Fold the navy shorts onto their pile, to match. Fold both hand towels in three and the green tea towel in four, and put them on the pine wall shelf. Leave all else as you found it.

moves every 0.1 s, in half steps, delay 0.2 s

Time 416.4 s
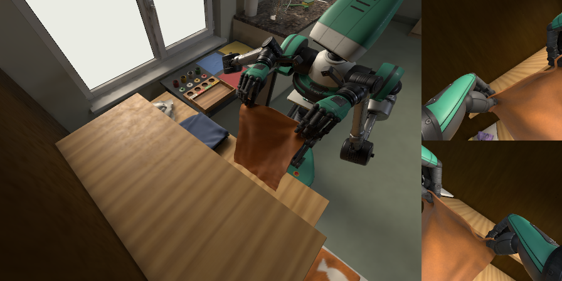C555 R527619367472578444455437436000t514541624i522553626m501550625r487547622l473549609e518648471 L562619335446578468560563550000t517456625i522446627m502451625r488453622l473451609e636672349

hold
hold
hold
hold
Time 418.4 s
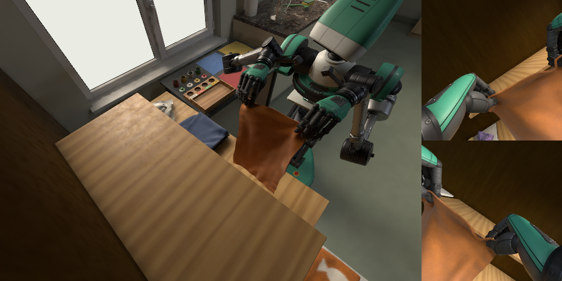C555 R527619367472578444455437436000t514541624i522553626m501550625r487547622l473549609e518648471 L562619335446578468560563550000t517456625i522446627m502451625r488453622l473451609e636672349

hold
hold
hold
hold
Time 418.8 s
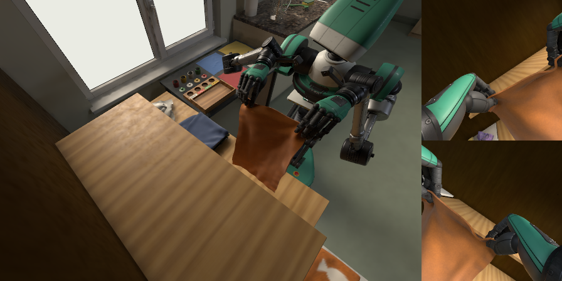C555 R527619367472578444455437436000t514541624i522553626m501550625r487547622l473549609e518648471 L562619335446578468560563550000t517456625i522446627m502451625r488453622l473451609e636672349

hold
hold
hold
hold
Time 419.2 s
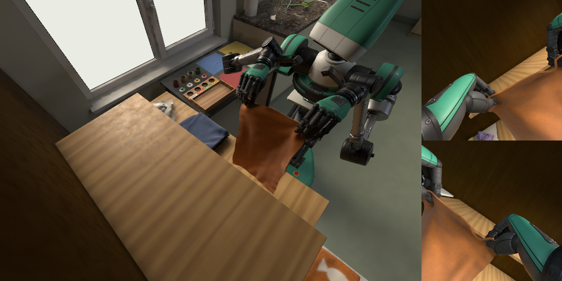C555 R527619367472578444455437436000t514541624i522553626m501550625r487547622l473549609e518648471 L562619335446578468560563550000t517456625i522446627m502451625r488453622l473451609e636672349

hold
hold
hold
R504498506503500499500 L505498504503498499500
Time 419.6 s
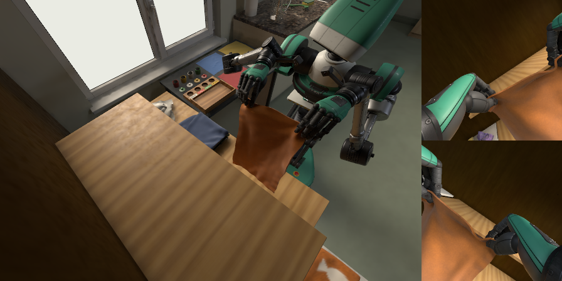C555 R527619367472578444455437436000t514541624i522553626m501550625r487547622l473549609e518648471 L562619335446578468560563550000t517456625i522446627m502451625r488453622l473451609e636672349

R509498510503500497500 L509498510503500497500
R515498516504500495500 L515498516504500495500
R519500522507500494500 L520498520507500494500e506484489
R524500528509500493500 L526500527509500493500e515476482
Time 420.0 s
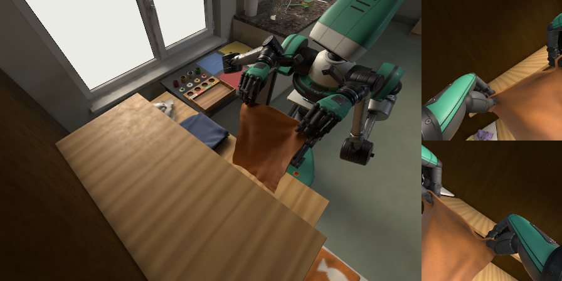C555 R528619369473579445454439435000t514541624i522553626m501550625r487547622l473549609e518647471 L563619337448579469561560551000t517456624i522446627m502451625r488453622l473451609e636672349

R527500529510500491500 L530500528510500491500t505457472e510478485
R527502531510500491500 L530502528510500491500
R527504531512500492500 L529502530510500491500
R527504531512500492500e500484504 L527504531511500489500e500480494
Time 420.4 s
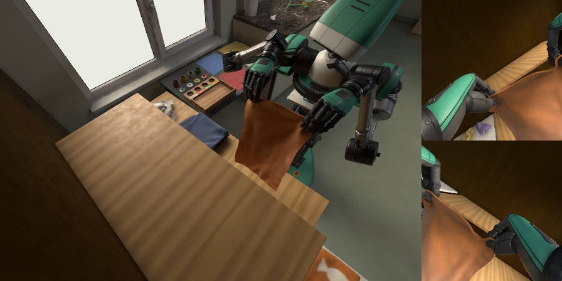C555 R534619375478584450451446432000t514541624i522553626m502550625r487547622l473549609e518646472 L569619342452584474564554555000t517456624i522446627m502451625r488453622l473451609e637668346

R527504529510500491500 L529502530511500489500e512474485
R527504531510500491500 L530504528511500489500e520470480
R527506531512500490500 L530506528510500491500e536462471
R527506531512500490500 L527504529510500491500e549452465
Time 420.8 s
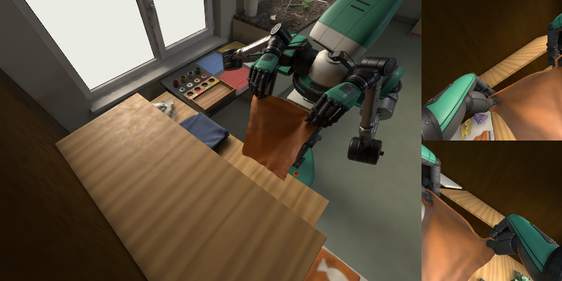C555 R539620381483588456447454428000t514541624i522553626m502550625r487547622l473549609e518643472 L575620349458588480567545558000t517455624i522445627m502451625r488453622l473451609e639663344

R527506529512500492500 L528504528510500491500e552448468
R526506529510500491500 L528506528512500490500e548452475
R526506529510500491500e499484508 L529506530512500490500e544456480
R527508531510500491500e499474519 L530506533510500491500e542458484
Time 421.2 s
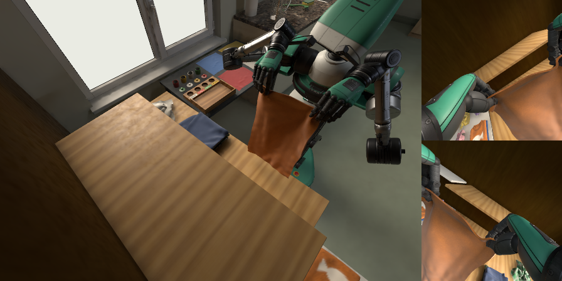C555 R545622387489592463445463425000t514541624i522553626m502550625r487547622l473549609e518642472 L580622355464592486570537561000t517455624i523445627m502451625r488453622l473451609e649654338

R530508535512500492500e499470525 L530508533510500491500e539460487
R532510535512498490500e500470528 L532510533511502489500e536464490
R533512536512498490500e502472529 L534510534512502490500e535466492
R530514533510500491500e502474529 L532512533512500492500e532472495
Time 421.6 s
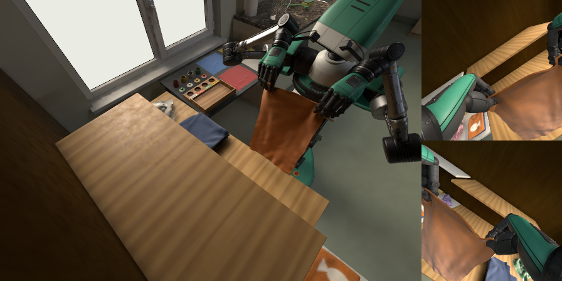C555 R551624394495595469443472423000t514541624i522553627m501550625r487547622l473549609e518636476 L587624362470595492572528564000t517455624i523445627m502451625r488453622l473451609e657646335

R526516529510500491500e503476527 L527514529510500491500e525478496
R518518522510500491500e502484522 L518516522510500491500i495532484e520486497
R510522512509500493500e502492518 L511520511509500493500e520496497
R505528504506500496500 L505528504e531500497
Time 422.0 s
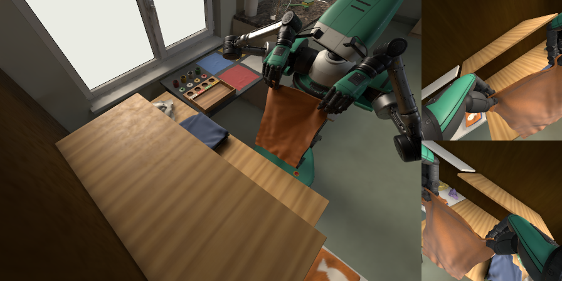C555 R557627400501597476441481421000t514541624i522553627m501550625r487547622l473549609e518632482 L592627368476597499573519565000t517455624i523445627m502451624r488453622l473451609e662641335

R502536501 L502536501e540502496
R501544503 L500544500e548504497
R499550502 L500550500e552506498
R499552502 L500550500e549504501
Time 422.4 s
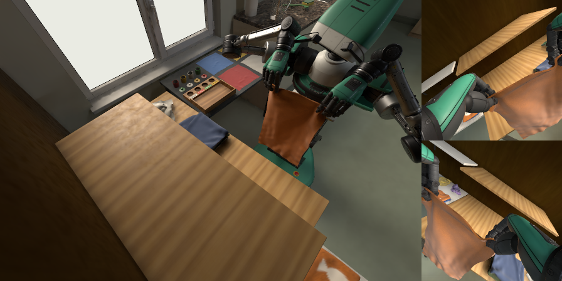C555 R558635401503598478441484421000t514541624i522553627m501550625r487547622l473549609e518634485 L593635368478597501574516566000t517455624i523444627m502451624r488453622l473451609e669642334

R502552501 L500552500e540514500
R500546500 L498546499e527516502
R500538500 L499538497
R498526499 L497526497
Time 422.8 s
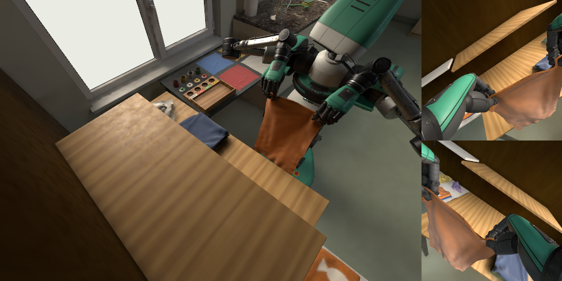C555 R558645401503597478441484421000t514541624i522553627m501550625r487547622l473549609e518638489 L593645368478597501574516566000t517455624i523444627m502452624r488453622l473451609e677644334

R495516496497500501500 L494516493497500503500
R486508486494500504500 L487510484494500504500
R477506476493500506500 L479506475494500504500
R470504467493500506500 L470504467496500505500
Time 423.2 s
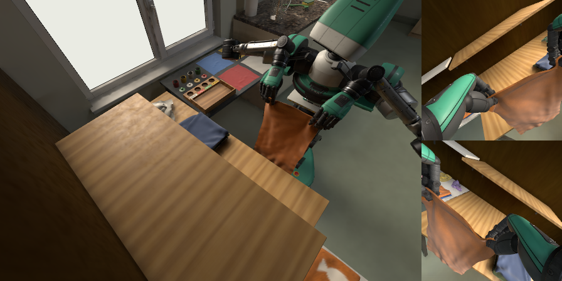C555 R556649399501597476441481421000t514541624i522553627m501550625r487547622l473549609e518641491 L591649366476597499574519565000t517455624i523444627m502452624r488453622l473451609e679646334

R465504461494500504500 L465504461495500507500
R463506461494500504500 L465504461493500506500
R467506464493500506500 L467504464493500506500
R471508470 L471508470495500507500
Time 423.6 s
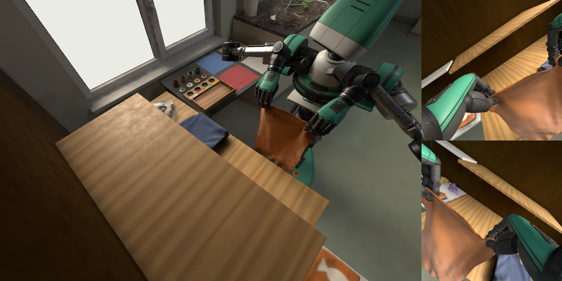C555 R549650392499596473442477422000t514541624i522553627m501550625r487547622l473549609e518643489 L585650359473596496573523564000t518455624i523445627m502452624r488453622l473451609e679649334

R476512474494500504500 L474512471496500505500
R478516475 L478518475496500505500e499522502
R479522477497500503500 L479522477496500505500
R479524477496500505500 L479526477496498505500
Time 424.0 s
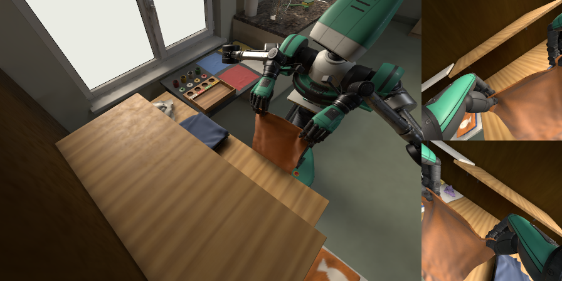C555 R544653386496595470443473423000t514541624i522553627m501550625r487547622l473549609e517646488 L579653353470595493573527563000t517455624i523445627m502452624r488453622l473451609e679651334

R481528478494500504500 L479528477496498505500
R480532480 L480532480497500503500
R480534480497500503500 L481532478497500503500
R482534480497500503500 L481534478497500503500
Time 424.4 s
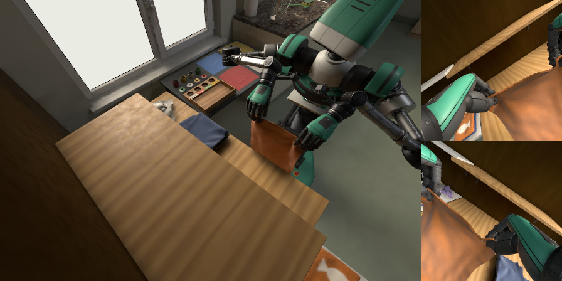C555 R539659381494594467443469423000t514541624i522553627m501550625r487547622l473549609e518649488 L575659349468594491572531563000t517455624i523445627m502452624r488453622l473451609e679655335

R482534478495500502500 L482534478496500505500
R482534480495500502500 L482534480496500505500
R482534480497500503500 L480532480496500505500
R480530480497500503500 L480532480497500503500
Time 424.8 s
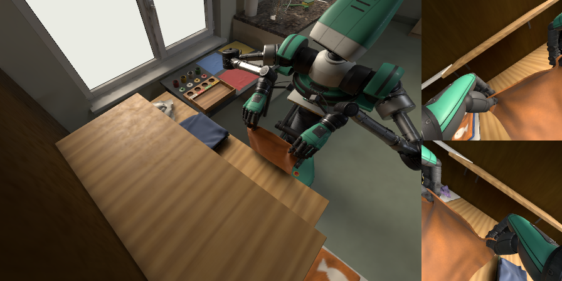C555 R535666377492593465444466424000t514541624i522553627m501550625r487547622l473549609e518652488 L571666344466593488571534562000t517455624i523445627m502452624r488453622l473451609e680659336

R481530478497500503500 L481532478497500503500
R481528478497500503500 L481530478
R481528478497500503500 L481528478497498503500
R481528478 L481528478
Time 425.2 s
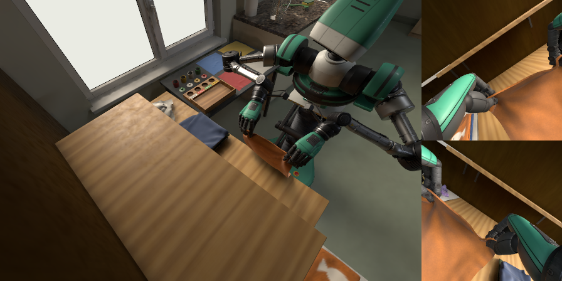C555 R531672372490592463445464425000t514541624i522553627m501550625r487547622l473549609e518656487 L567672340464592487571536561000t517455624i523445627m502452624r488453622l473451609e679662336

R480530480497500501500 L480528480499500504500
R480530480497500501500 L480530480e497508501
R480530480497500501500 L481530478497500503500
R481530478497500503500 L481528478
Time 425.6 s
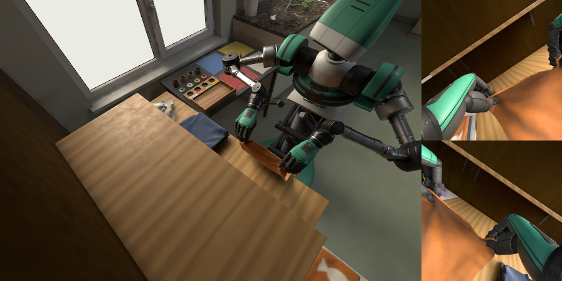C555 R527679367489592462446462425000t514541624i522553626m501551625r487547622l473549609e519659486 L562679335463592485570538561000t517455624i523445627m502452624r488453622l473451609e678665337

R481528478 L480530480
R481530478497500501500 L481530478497500501500
R478528479497502501500 L481530478497500503500
R480528480497500503500 L481530478
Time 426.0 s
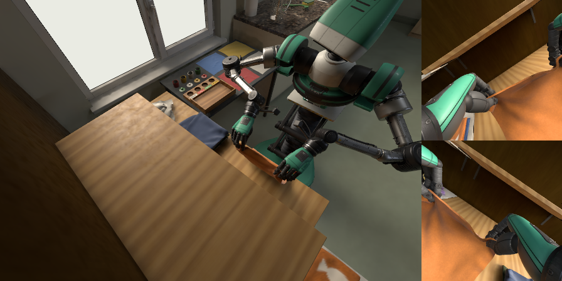C555 R523685363488591461446460426000t514541624i522553626m501551625r487547622l473549609e519662483 L558685331462591484570539560000t517455624i523445627m502452624r488453622l473451609e676667337

R481528478497500503500 L480528480499500504500
R480530480e502508488 L481528478497500503500
R481530478497500501500e503508486 L480530480497500503500
R480528480497500503500e504510489 L480530480497500503500
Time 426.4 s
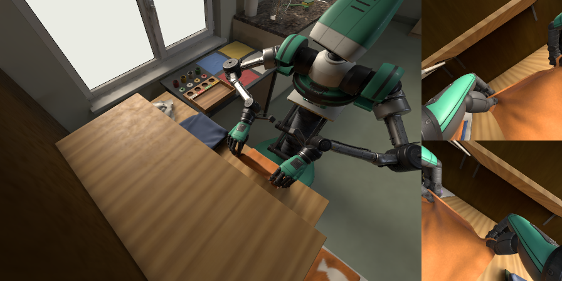C555 R519691359486590459446459426000t514541624i522553626m501551625r487547622l473549609e520664481 L554691326461590483569542559000t517455624i523445627m502452624r488453622l473451609e674670338

R482530480497500503500e505514487 L480528480
R484528481497500503500 L482526480497498503500
R485524484 L485524482497498503500
R488516487497502501500 L490518486
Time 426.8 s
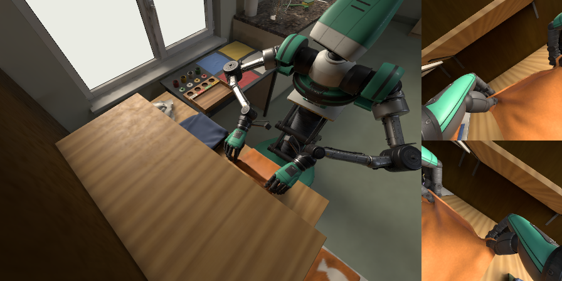C555 R515697354485589458447456427000t514541624i522553626m501551625r487547622l473549609e521667478 L550697322459589481568544559000t517455624i523445627m502452624r488453622l473451609e671673339

R491510490 L493510491
R495504496497500501500 L497504497499500502500
hold
hold
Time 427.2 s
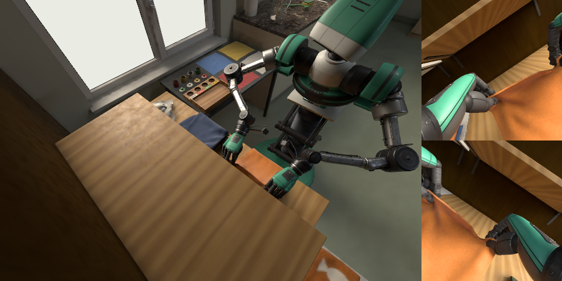C555 R513700352484589457447455428000t514541624i522553626m501551625r487547622l473549609e521668477 L548700320459589480568545558000t517455624i523445627m502452624r488453622l473451609e670674340

L500500500
R500500500 L500500500
hold
hold
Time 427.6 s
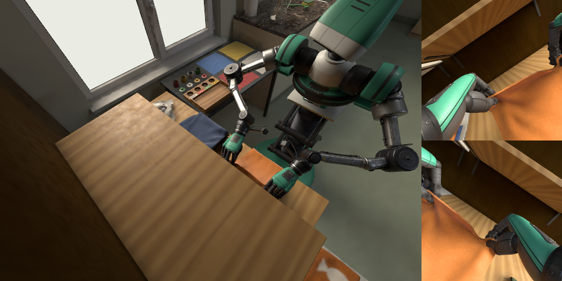C555 R513700352484588456448455428000t514541624i522553626m501551625r487547622l473549609e521668477 L548700320458589480568545558000t517455624i523445627m502452624r488453622l473451609e670674340

hold
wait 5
R499500497 L497500497
R496502494 L494502493
R491506490 L489504489
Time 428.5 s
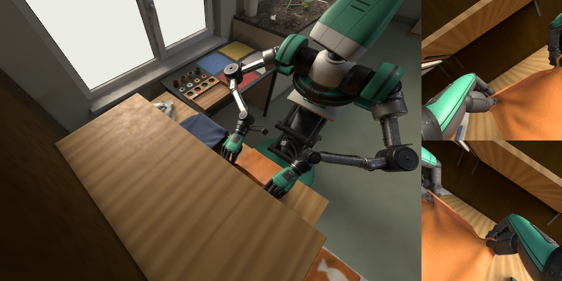C555 R513700352484588456448455428000t514541624i522553626m501551625r487547622l473549609e521669477 L548700320458589480567545558000t517455624i523445627m502452624r488453622l473451609e670674340

R486508486503500499500 L486508486
R484508481 L483508483503500499500
R482508478503500499500 L482510480
R482510478501500498500 L481508478503500499500
